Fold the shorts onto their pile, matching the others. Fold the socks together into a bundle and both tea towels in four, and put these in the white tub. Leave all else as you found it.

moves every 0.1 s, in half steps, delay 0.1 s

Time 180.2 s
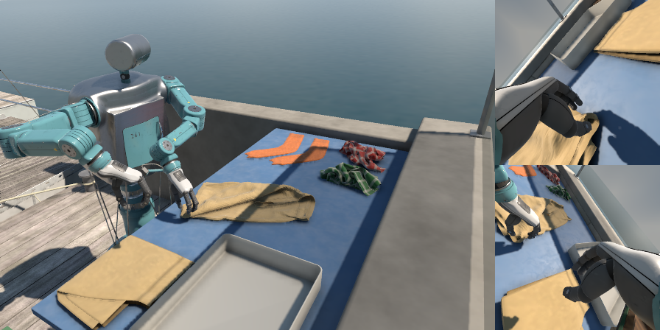C527 R415638469500600499600500506039t516520624i521574625m504574625e328599494 L440676518502600498425503566038t515479624i521427625m504426625e441624605

R508514569502480501500e487500502 L525454556504506501500
R510514570502480501500e496498501 L527456562503508503500
R512512566502480501500e500498500 L527458562501508502500
R508512563500480500500 L525468562501506502500
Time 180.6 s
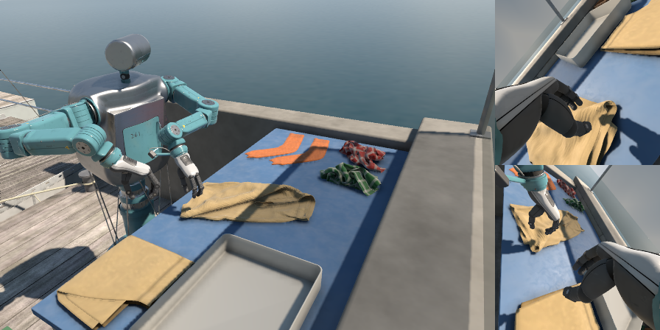C527 R417641485499600500597501522039t516520624i521574625m504574625e325600495 L445665531501600499429501570038t515479624i521427625m504426625e457620617

R505510560501482498500 L522474559502504501500
R504508557501484498500 L520476558502504501500e542486548
R504508556502484501500 L520478558502504501500e539484549
R506510556502484501500 L520480560502504501500
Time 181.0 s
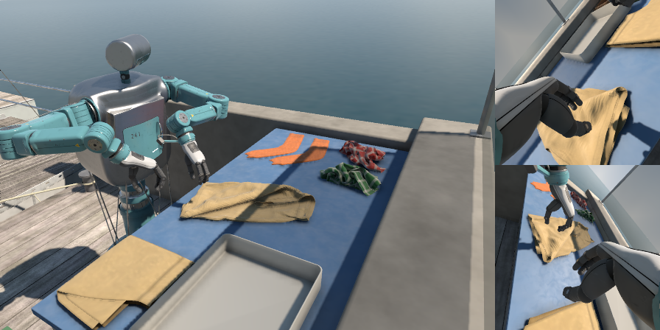C527 R418643498500600500594500534039t516520624i521574625m504574625e325600495 L450660544500600500431500572038t515479624i521427625m504426625e467618628

R505510554500484500500 L521480561502504501500
R503508553500484500500 L521482563502504501500
R503508551500484500500 L518484564500504500500
R504508549500484500500 L520486566
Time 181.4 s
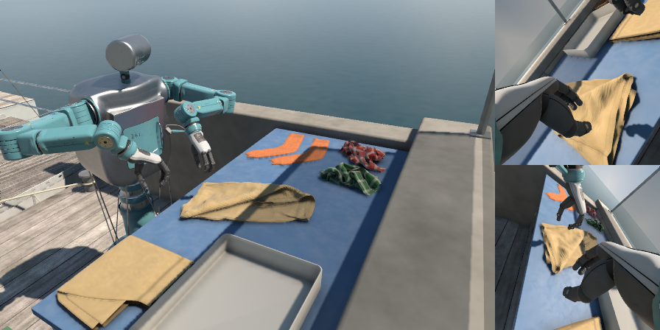C527 R418645509500600500589500545039t516520624i521574625m504574625e327601494 L454656558501600500433501574038t515479624i521427625m504426625e473617640

R503506545500486500500 L518488564502502501500
R503504540502488501500 L516492557502504501500e518490558
R502504534502490501500 L513494548
R502504528500490500500 L513496541
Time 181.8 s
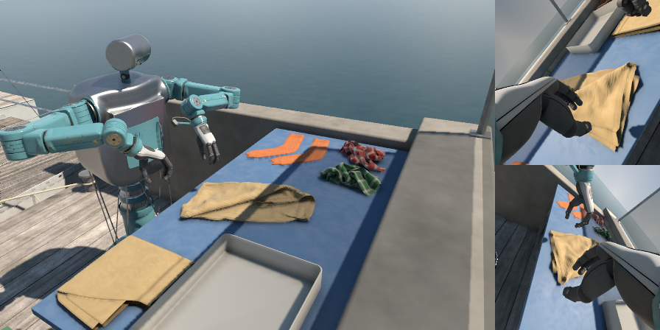C527 R419646517500600500585500553039t516520624i521574625m504574625e329601494 L457654569501600500435501576038t515479624i521427625m504426625e477616650

R501502519500492500500 L509500534502502501500
R500500513500494500500 L507500525
R500500508 L504500514
L503500505
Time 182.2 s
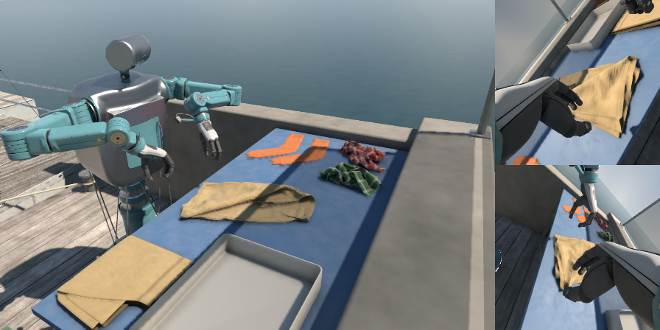C527 R419646521500600500582500557039t516520624i521574625m504574625e330601494 L459654575500600500435500576038t515479624i521427625m504426625e478616658

hold
L500500500
hold
B504499500
B513498499
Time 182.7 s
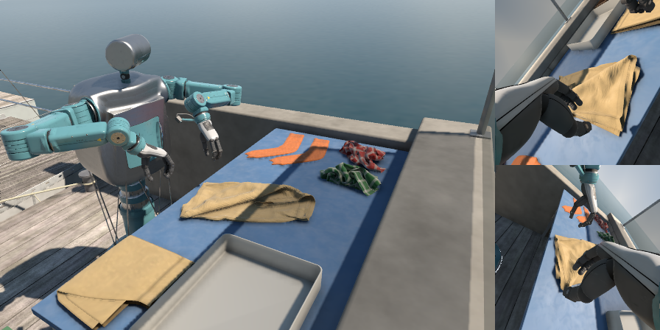C527 R419646521500600500582500557039t516520624i521574625m504574625e331601494 L459654576500600500435500576038t515479624i521427625m504426625e478616658

B526495498
B538492497
R503504497 B548490496
B556489495
